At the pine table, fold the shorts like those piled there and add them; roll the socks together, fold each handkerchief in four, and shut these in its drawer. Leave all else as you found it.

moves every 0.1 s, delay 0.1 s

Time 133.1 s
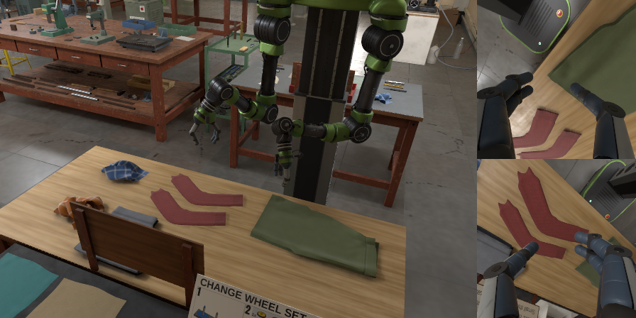C532 R472691591500600500594500535056t500463646i512536646m488536647e538682650 L559730575499600506525506403053t500530645i512460646m488459646e638682611

L534496456498491500500i500511500m500512500
L534497457497491499500t500493499i500504500m500504500
L535497457497491499500t500500501i500502500m500502500
L535498457497490499500t500497500i500503500m500503500
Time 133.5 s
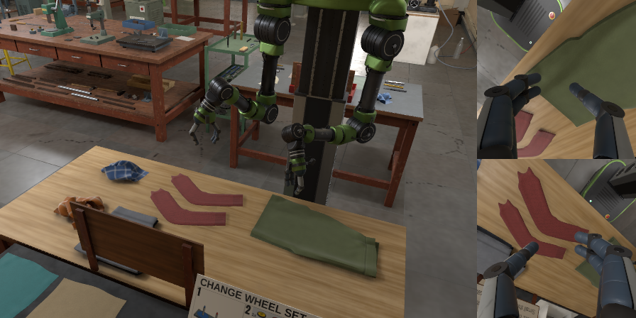C532 R472691591500600500594500535056t500463646i512536646m488536647e538682650 L570729560499600503536504407042t500527645i512468646m488468646e642682611

L536498458497490499500t500504500
L537499458497490499500
L538499459498490499500
L539499460498490499500t500501500
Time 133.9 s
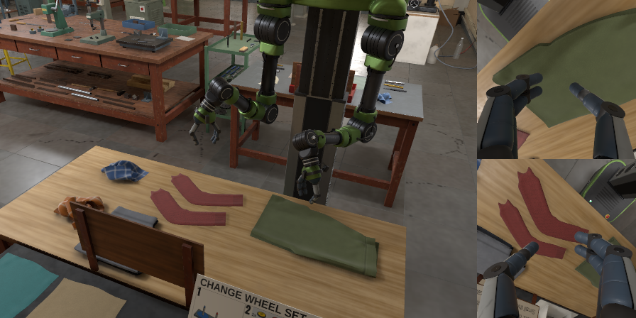C532 R472691591500600500594500535056t500463646i512536646m488536647e538682650 L582728544499600501547501412042t500530645i512471646m488471646e642682612

L539500461498489499500
L539501461499489500500
L539502461499488500500
L539503460499488500500
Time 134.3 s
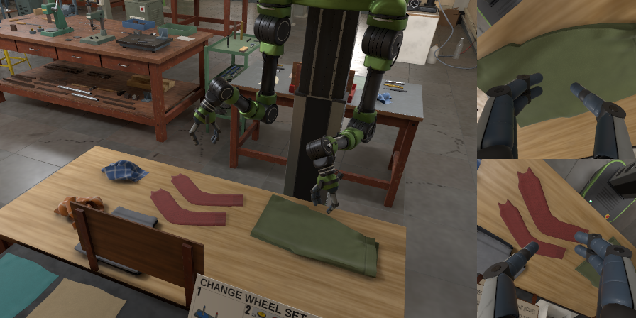C532 R473691591500600500594500535056t500463646i512536646m488536647e538682650 L596729530499600501558501419042t500530645i512471646m488471646e641682610

L539504460499488499500
L539505461499488499500
L539505461499487499500
L539506461499487500500
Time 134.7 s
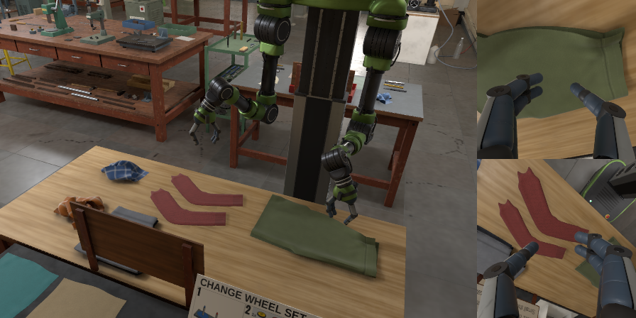C532 R473691591500600500594500535056t500463646i512536646m488536647e538682650 L609731516500600500570500428042t500530645i512471646m488471646e639682604

L538507462499488500500
L537507463500489500500
L534507466500490499500
L530506470500491499500
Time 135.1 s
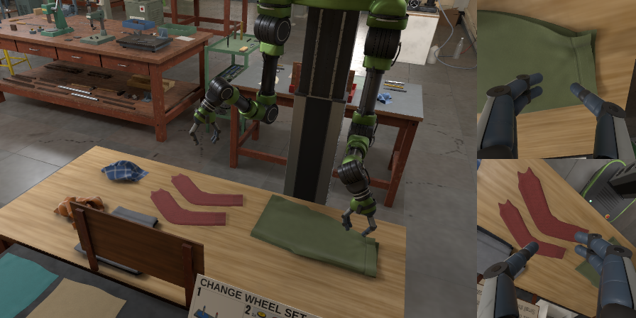C532 R473691591500600500594500535056t500463646i512536646m488536647e538682650 L621733502499600500579501439042t500530645i512471646m488471646e637680594

L525506475499492499500
L521504480499493500500
L516503485499495500500
L512502489499496500500
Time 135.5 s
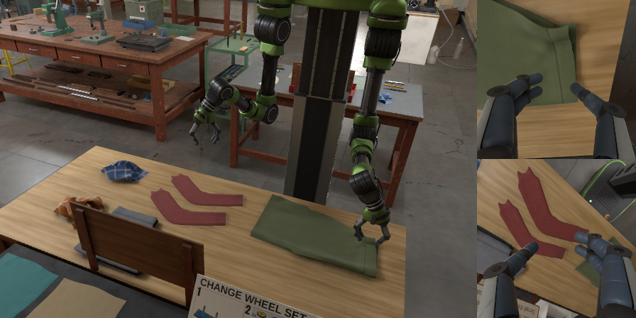C532 R473691591500600500594500535056t500463646i512536646m488536647e538682650 L629735494500600500584500446042t500530645i512471646m488471646e637679588

L507501494
hold
hold
hold
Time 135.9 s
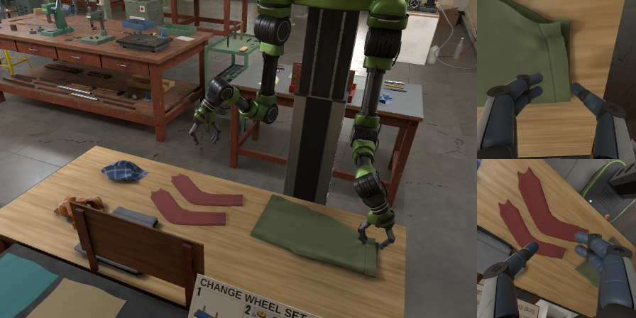C532 R473691591500600500594500535056t500463646i512536646m488536647e538682650 L631736492500600499585500447042t500530645i512471646m488471646e637678586

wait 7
L502500501 B500498500
L503500501 B501497500
L504499501 B501497500
L504499500 B501496500
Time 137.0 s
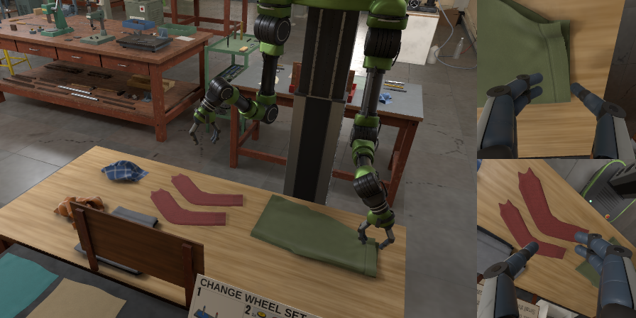C532 R472691591500600500594500535056t500463646i512536646m488536647e537682650 L631736493500600499585500447042t500530645i512471646m488471646e636678586

L506499500 B501495500
L507499501 B502495500
L508499501 B502494500
L509499500 B502493500
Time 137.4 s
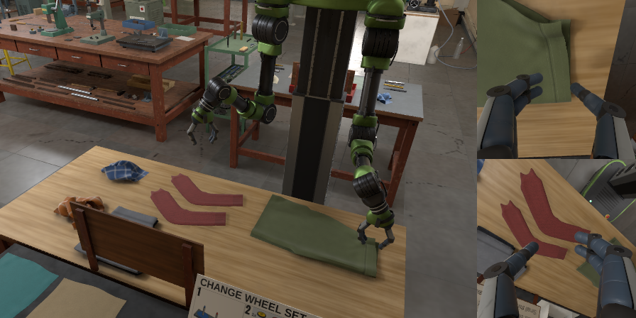C532 R470691591500600500594500535056t500463646i512536646m488536647e535682650 L630736493500600499585500447042t500530645i512471646m488471646e634678587

L510499500 B502493500
L511499500 B502492500
L512499500 B503491500
L513499500 B503490499
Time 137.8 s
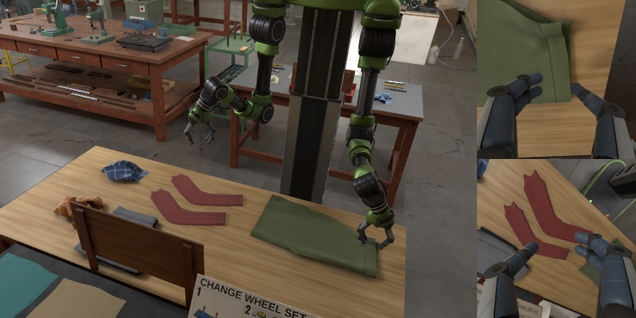C532 R466691591500600500594500535056t500463646i512536646m488536647e531682651 L631736493500600500585500447042t500530645i512471646m488471646e631678587

L513499500 B503490499
L514499500 B503489500
L515499500 B503489500
L516500500 B503488500
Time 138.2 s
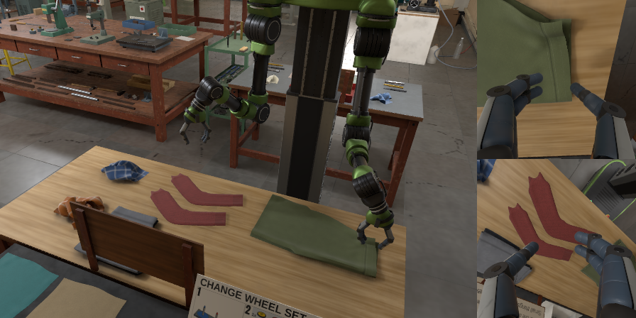C532 R461691592500600500594500535056t500463646i512536646m488536647e526682651 L630736493500600500585500447042t500530645i512471646m488471646e628679588

L517500500 B504488500
L517499500 B504487500
L518499499 B504486500
L518499499 B504486500
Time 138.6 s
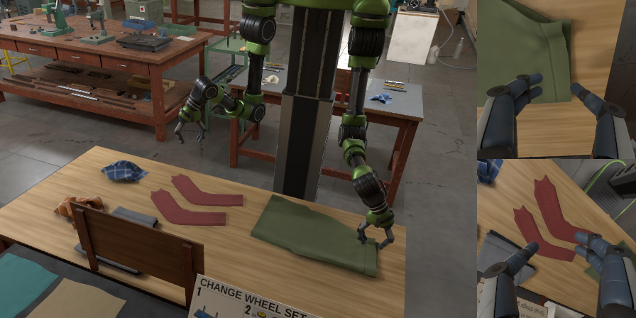C532 R456691592500600500594500535056t500463646i512536646m488536647e520682652 L630736493500600500585500447042t500530645i512471646m488471646e623679588

L519499500 B504486499
L519499500 B504486499
L520499500 B504485500
L521499499 B504484500
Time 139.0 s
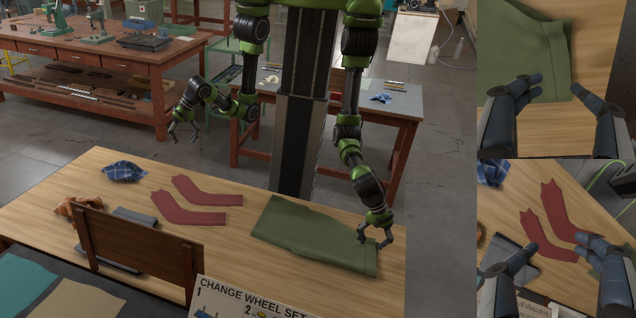C532 R449691593500600500594500535056t500463646i512536646m488536647e514682652 L630736493500600500585500447042t500530645i512471646m488471646e618679589

L521499499 B505484500
L521499499 B505484500
L521500499 B505484500
L522500499 B504484499
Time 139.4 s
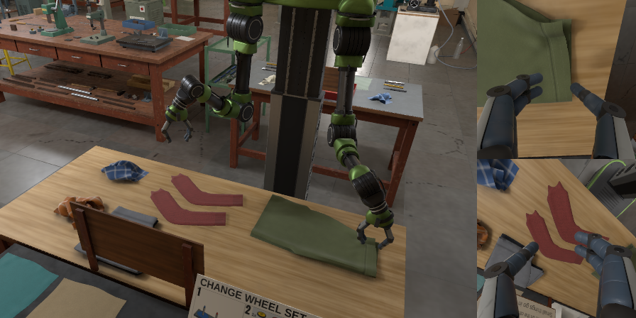C532 R441691594500600500594500535056t500463646i512536646m488536647e506682653 L630736492500600500585500447042t500530645i512471646m488471646e612678588

L522499500 B504484499
L522499500500499500500 B505484500
L522499500 B505484500
L522500499 B505483500
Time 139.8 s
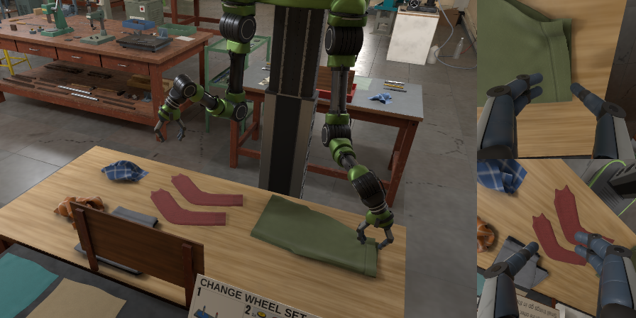C532 R434691595500600500594500535056t500463646i512536646m488536647e499682654 L630736492499600500585500447042t500530645i512471646m488471646e607678588

L522499500 B505483500
L522498500 B505484500
L522498499 B504484499
L523499499 B504483499
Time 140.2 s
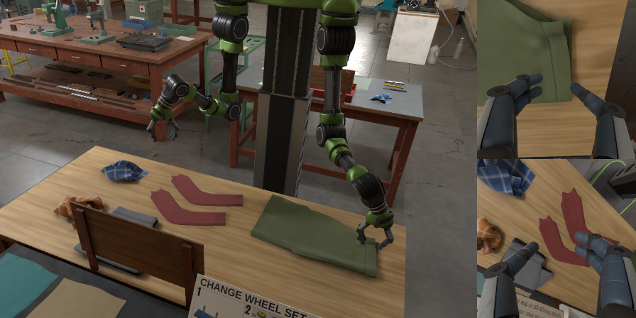C532 R426691595500600500594500535056t500463646i512536646m488536647e492682655 L630736492499600500585500448042t500530645i512471646m488471646e601677587

L522500500 B505484500
L521500500 B505484500
L521500499 B505484500
L521499499500500499500 B504485500
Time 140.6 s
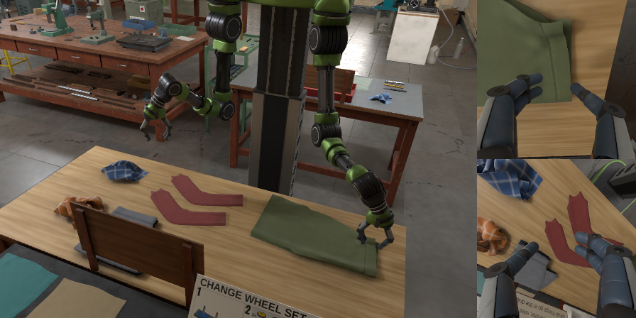C532 R419691596500600500594500534056t500463646i512536646m488536647e484682655 L630736492499600500585501447042t500530645i512471646m488471646e596677586

L521498500 B504485500
L520499500 B504485499
L520499501 B505485500
L518499500 B504486500
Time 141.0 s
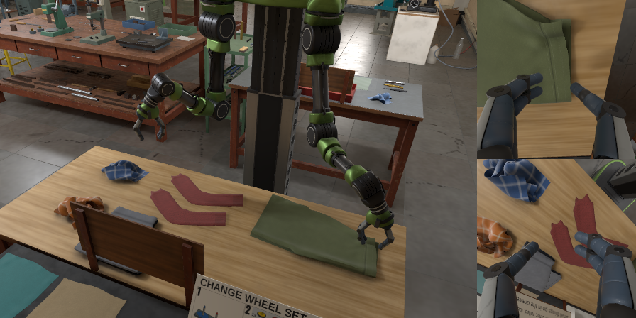C532 R412691597500600500594500534056t500463646i512536646m488536647e477682656 L630736492500600500585500447042t500530645i512471646m488471646e591676585

L518499499 B504487500
L518499499 B504487499
L518499500 B504487500
L517499500 B503488500
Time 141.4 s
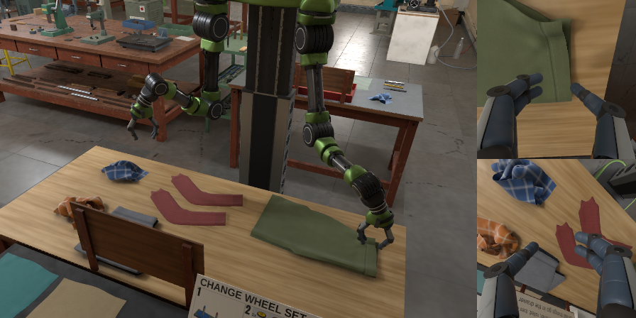C532 R406691598500600500594500534056t500463646i512536646m488536647e471682657 L630736492500600500585500447042t500530645i512471646m488471646e587675583

L515498500 B503489500
L515499500 B503489500
L514500500 B503489500
L513500500 B503490500
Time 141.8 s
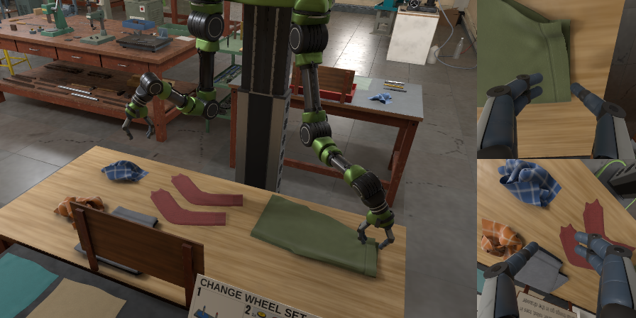C532 R401691598500600500594500534056t500463646i512536646m488536647e466682657 L630736492500600500585500447042t500530645i512471646m488471646e585674582

L512499500 B503491500
L512499500 B502492499
L511499500 B502492499
L510499501 B502493500
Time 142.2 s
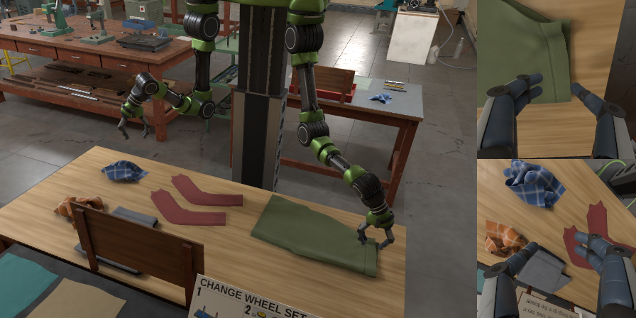C532 R396691599500600500594500534056t500463646i512536646m488536647e462682658 L630736492500600500585500447042t500530645i512471646m488471646e582673581

L509499501 B502494500
L508499501 B502494500
L507499500 B502495500
L505499500 B501496500
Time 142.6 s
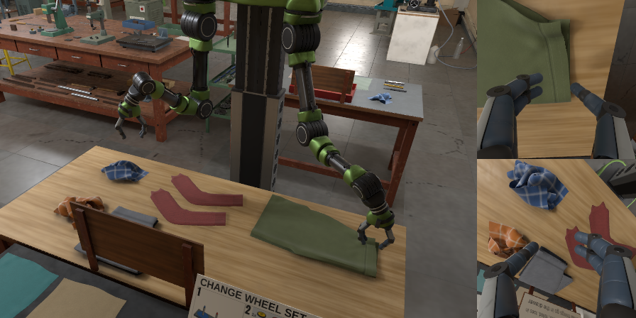C532 R394691599500600500594500534056t500463646i512536646m488536647e459682658 L631736492500600500585500447042t500530645i512471646m488471646e581672581

L504499500 B501496500
L504499501
B500498500
L502499501
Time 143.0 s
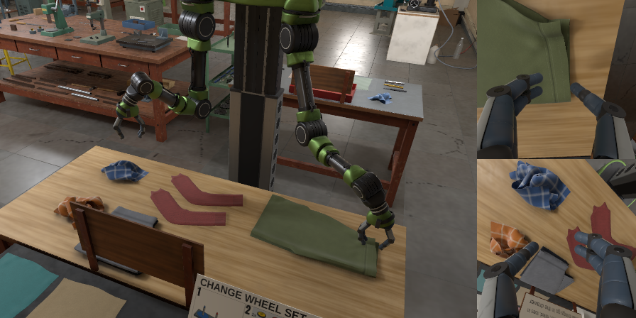C532 R392691599500600500594500534056t500463646i512536646m488536647e458682658 L631736492500600500585500447042t500530645i512471646m488471646e580672580

hold
hold
hold
L501501501500499501500
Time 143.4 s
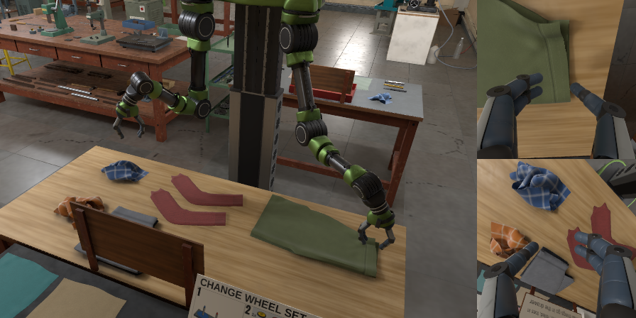C532 R392691599500600500594500534056t500463646i512536646m488536647e458682658 L631736492500600500585500447042t500530645i512471646m488471646e580672580

L502503500501498501500
L503506500501497502500
L504509500502495503500
L505512500502495504500
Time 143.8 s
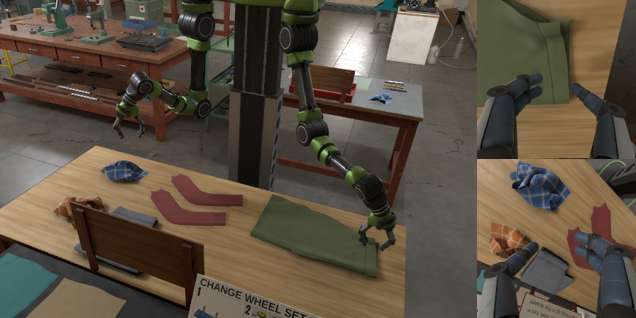C532 R392691599500600500594500534056t500463646i512536646m488536647e458682658 L632738492498600501587503450042t500530645i512471646m488471646e582670578

L505513499502494505500
L504515500502494505500
L503514500502494504500
L503515500502495504500
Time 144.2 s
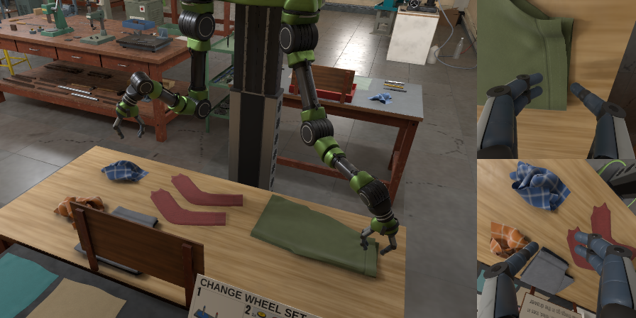C532 R392691599500600500594500534056t500463646i512536646m488536647e458682658 L634743492492600504590509457042t500530645i512471646m488471646e585667573

L502515501501495503500
L501515501
L500515501500498501500
L500514501
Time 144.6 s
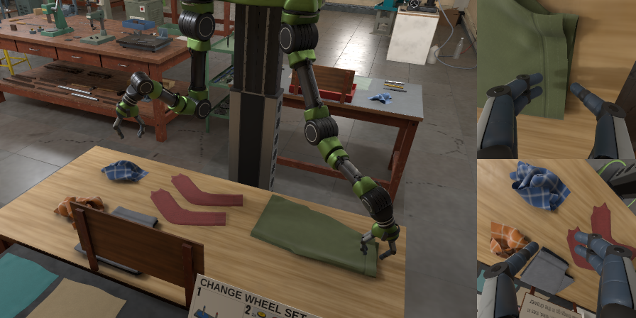C532 R392691599500600500594500534056t500463646i512536646m488536647e458682658 L634749491489599505591512461042t500530645i512471646m488471646e588664569

L499513501
L499510502
L499506501
L499504502
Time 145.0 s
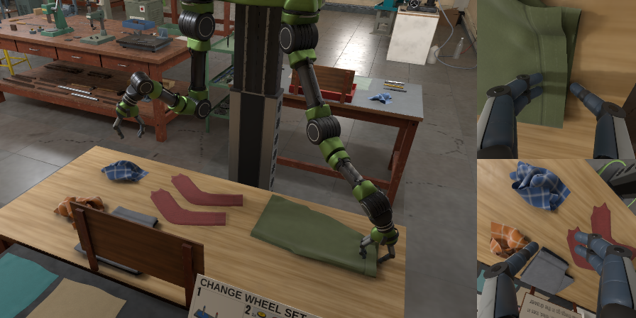C532 R392691599500600500594500534056t500463646i512536646m488536647e458682658 L634753491489599504591512461041t500529645i512471646m488471646e589662567

hold
Lt500501501
hold
hold
L498503502500500499500t500502501
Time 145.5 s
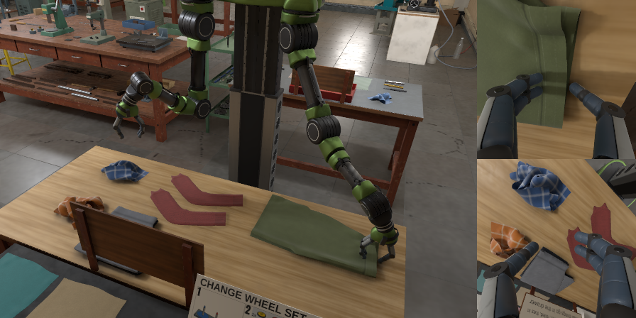C532 R392691599500600500594500534056t500463646i512536646m488536647e458682658 L634753491489599504591511461041t500529645i512471646m488471646e589662567

L498503502499500497500
L498503502498500495500
L498502502498500495500t500503501
L498502502498500496500
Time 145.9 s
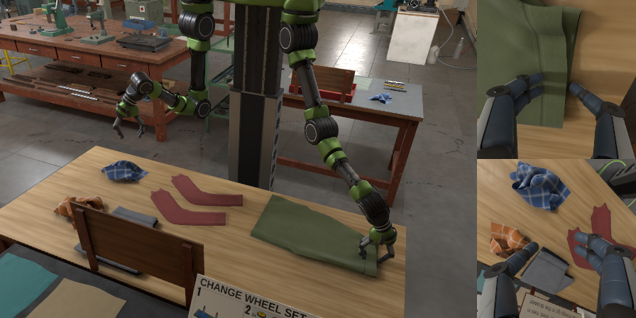C532 R392691599500600500594500534056t500463646i512536646m488536647e458682658 L634753491494600502592506461042t500530646i512471646m488471646e587664569

L499502502t500501501m500500501
Lt500499500i500500501
hold
Lt500499499
hold
Lt500494499i500505500m500505500
L498503502500500500500t500495500
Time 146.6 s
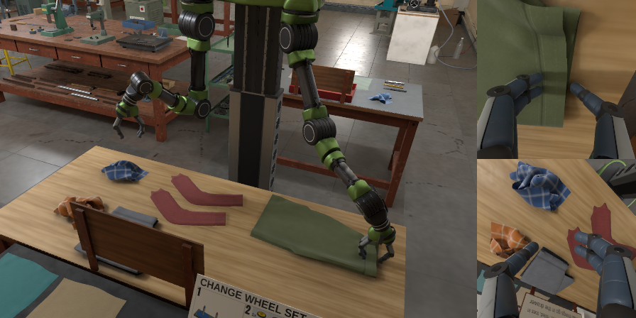C532 R392691599500600500594500534056t500463646i512536646m488536647e458682658 L634753491496600501592504461042t500530646i512471647m488471647e586665570

L497503502t500495500i500505500m500505500
L496503503t500495500i500505500m500505500
L496503503501500500500t500495500i500505500m500505500
Lt500495500i500505500m500505500
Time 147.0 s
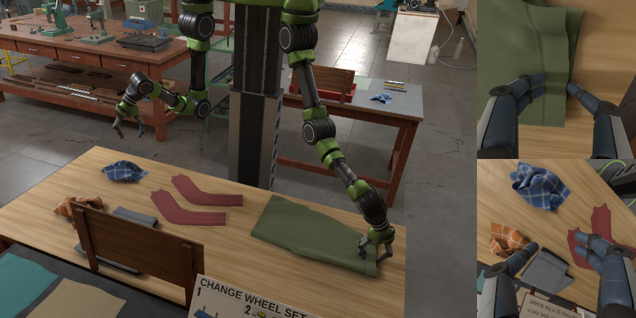C532 R392691599500600500594500534056t500463646i512536646m488536647e458682658 L633753492495600502592505461032t500524645i512475646m488475647e585665571

L497503503500500501500t500495500i500505500m500505500
L497503503500500501500t500495500m500505500
L496503503t500495500i500504500m500505500
L496503503501500501500t500495500i500504500m500505500
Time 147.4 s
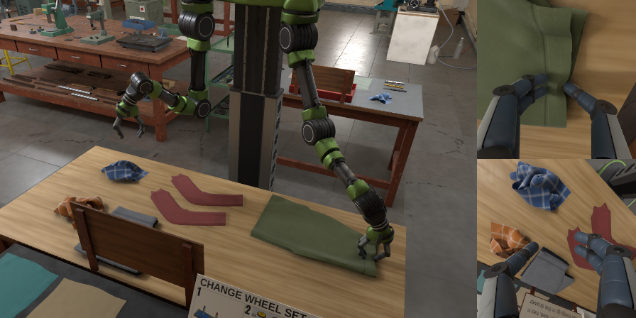C532 R392691599500600500594500534056t500463646i512536646m488536647e458682658 L632753492494600502592507461022t500518646i512479646m488479646e585666571

L496503503501500502500t500495500i500504500m500505500
L497502503501500502500t500494500i500504501
L497503503501500502500t500494499m500504500
L496503503501500503500t500493499i500504500m500505500
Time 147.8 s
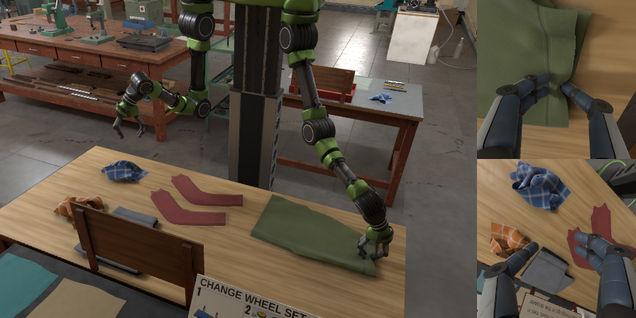C532 R392691599500600500594500534056t500463646i512536646m488536647e458682658 L631753492492600503592509461015t500514646i512483647m488483647e585665571

L496503503501500503500t500493499i500505500m500505500
Lt500499499i500505500m500505500
L498503503t500499499i500505500m500506500
Li500506500
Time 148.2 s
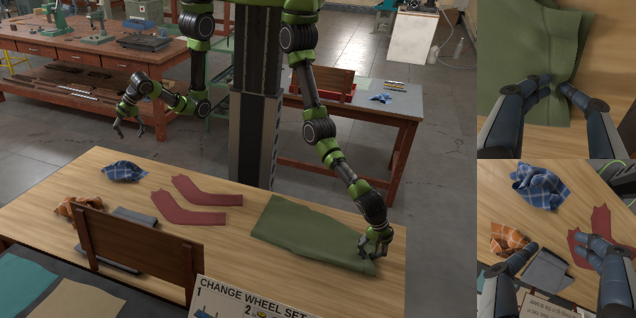C532 R392691599500600500594500534056t500463646i512536646m488536647e458682658 L631753493489599504591511461011t500513646i512485647m488485647e586665570

Li500506499m500502499
Lt500498499i500507499
Lt500488495i500509496m500510496
Lt500477489i500517492m500518493
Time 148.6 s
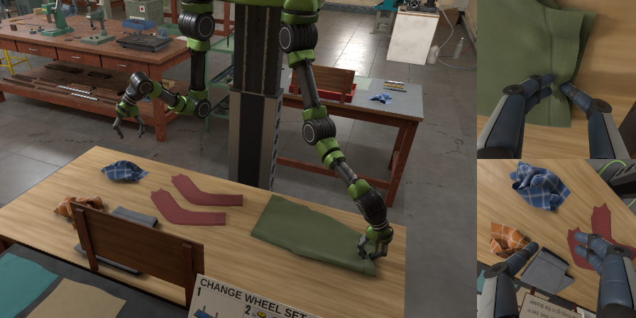C532 R392691599500600500594500534056t500463646i512536646m488536647e458682658 L630753493489599504591512461009t500514646i512488647m488487647e586665570

Lt500470483i500523488m500525489
Lt500474484
Lt500477486i500519491m500521490
hold
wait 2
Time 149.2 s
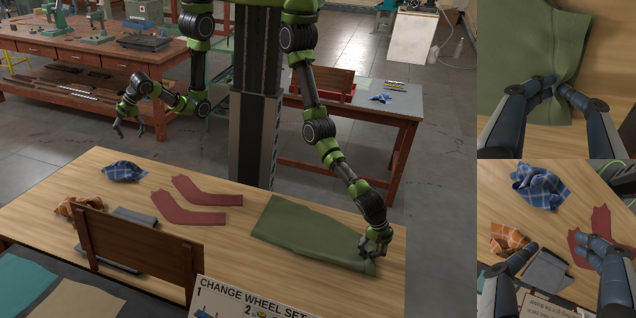C532 R392691599500600500594500534056t500463646i512536646m488536647e458682658 L630753493489599504591512461000t500507643i512492645m488490645e586665571

L498499502
L497496503
L495491503
L494486504
L493482504
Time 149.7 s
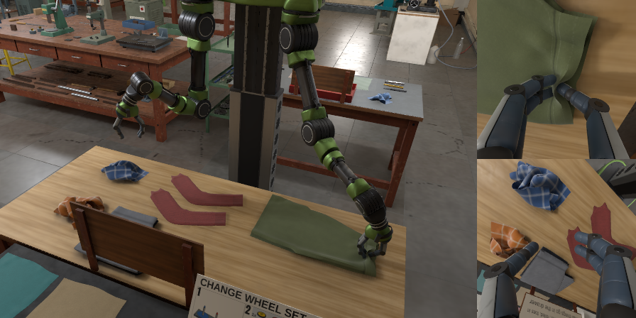C532 R392691599500600500594500534056t500463646i512536646m488536647e458682658 L629750493489599504591512461000t500507643i512492645m488491645e584667573

L492481505
L492481504
L492482504
L493484503
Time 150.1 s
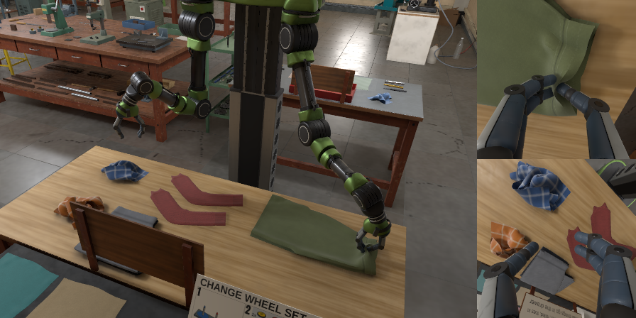C532 R392691599500600500594500534056t500463646i512536646m488536647e458682658 L626744495489599504591512461000t500507643i512492645m488491645e582670577

L494487502
L496492502
hold
hold
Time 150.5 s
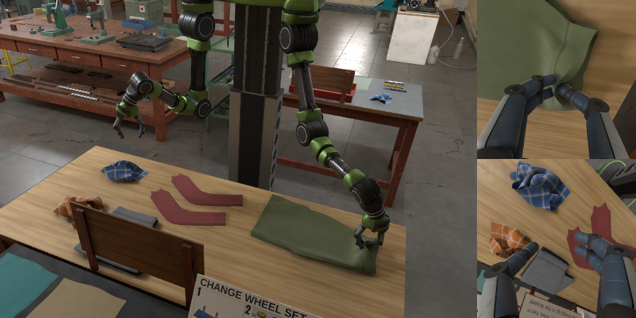C532 R392691599500600500594500534056t500463646i512536646m488536647e458682658 L625741495489599504591512461000t500507643i512492645m488491645e581671578

hold
L501502501
L503505500
L505509500
L506511499
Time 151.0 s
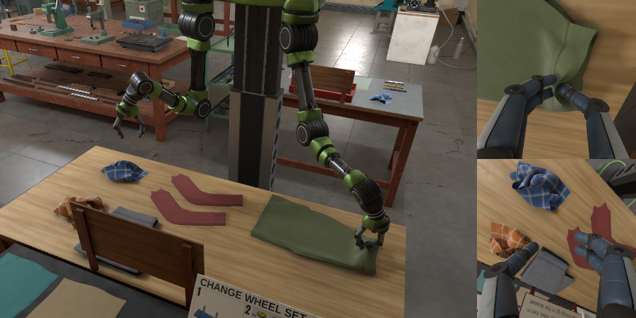C532 R392691599500600500594500534056t500463646i512536646m488536647e458682658 L626743495489599505591512461000t500507643i512492645m488491645e581670577

L508513498
L509513497
L511512497
L511511497
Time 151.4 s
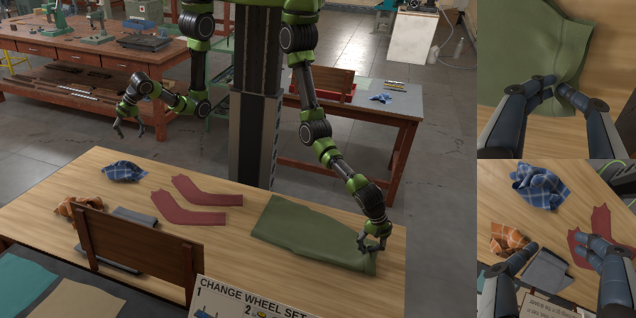C532 R392691599500600500594500534056t500463646i512536646m488536647e458682658 L629748494489599505591512461000t500507643i512492645m488491645e584667574

L510507497
L508505498
L505502499
hold
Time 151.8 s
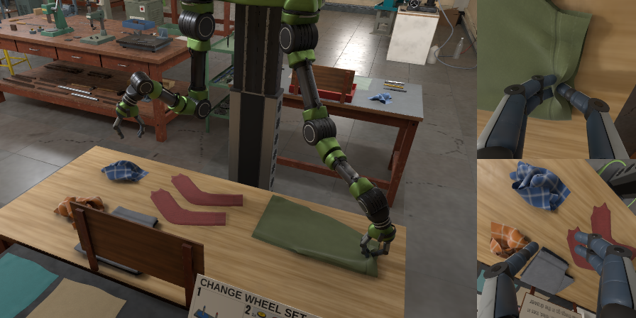C532 R392691599500600500594500534056t500463646i512536646m488536647e458682658 L632750492489599505591512461000t500507643i512492645m488491645e586665570

hold
hold
B500501500
B500508500
B500521500
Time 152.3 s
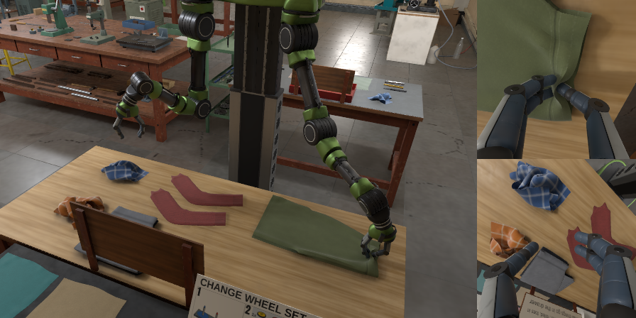C532 R392691599500600500594500534056t500463646i512536646m488536647e459682658 L633750492489599504591512461000t500507643i512492645m488491645e588665570

B500534500
B500544501
B500549501
B500548501
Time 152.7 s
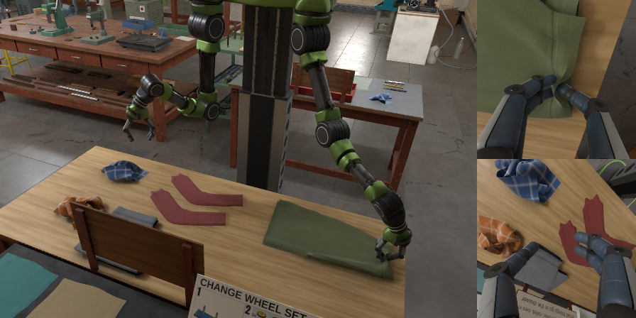C532 R410691592500600500594500534056t500463646i512536646m488536647e476682651 L650751486489599504591512461000t500507643i512492645m488491645e604665563

B500541501
B500529500
B500515500
hold
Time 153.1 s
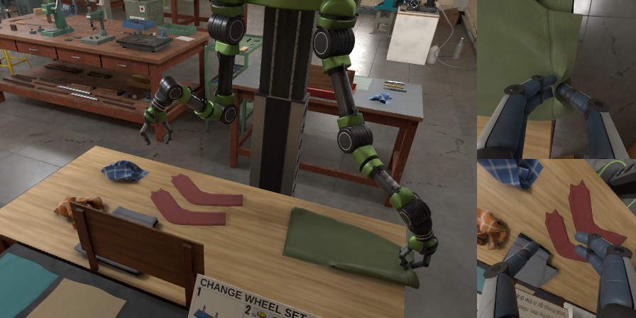C532 R424690586499600500594500534056t500463646i512536646m488536647e488682646 L664751480489599505591512461000t500507643i512492645m488491645e617665559

hold
hold
hold
hold
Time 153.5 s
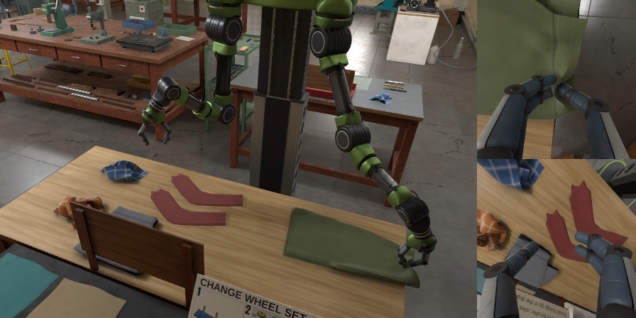C532 R421691587500600500594500534056t500463646i512536646m488536647e488682646 L662750481489599504592512461000t500507643i512492645m488492645e617665559

hold
hold
hold
hold
